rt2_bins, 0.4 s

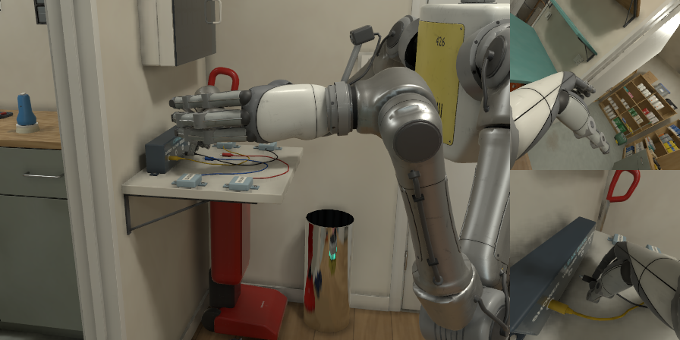R 630 -609 38, 36 -9 -93, -26 -97 0, 0, tips 18 40 123, 19 61 124, 7 49 67, -11 47 59. L 546 324 365, 70 -70 -9, -71 -71 2, 104, tips 9 10 133, 25 -112 135, 6 -113 135, -11 -113 131. Base. Camera 542 1024 489, -6 -95 -30, -100 7 -1

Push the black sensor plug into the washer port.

0 134 126 129 128 126 126 255 128 128 128 128 128 128 128 128 129 128 128 129 128 128 128 128 128 128 0 128 128 128 128 128 128 128 128 128 128 128 128 128 128 128
